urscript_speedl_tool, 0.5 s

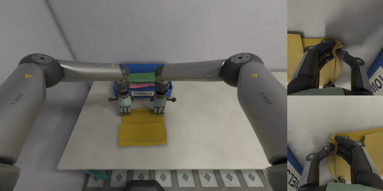R 94 646 440, -1 100 -6, 0 -6 -100, 4, tips 0 -9 142, 23 8 145, 0 13 146, -23 8 145. L -111 646 442, 0 100 -5, 0 5 100, 5, tips 0 9 142, 23 -9 145, 0 -13 146, -23 -9 145. Base. Head 0 48. Camera 666, 0 75 67, 100 0 0

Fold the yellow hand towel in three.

speedl(in_tool([0.001, 0.023, -0.044, 0.16, 0.00, 0.00]), a=5) # right
rq_move(255) # right
set_thumb([0.000, 0.002, 0.001]) # right
set_index([0.000, -0.003, 0.001]) # right
set_middle([0.000, -0.003, 0.001]) # right
set_ring([0.000, -0.003, 0.001]) # right
speedl(in_tool([0.000, -0.024, -0.048, -0.16, 0.00, 0.00]), a=5) # left
rq_move(255) # left
set_thumb([0.000, -0.002, -0.001]) # left
set_index([0.000, 0.000, 0.000]) # left
set_middle([0.000, 0.000, 0.000]) # left
set_ring([0.000, 0.000, 0.000]) # left
set_base([0.000, 0.000, 0.000])
set_head([0.00, 0.00])
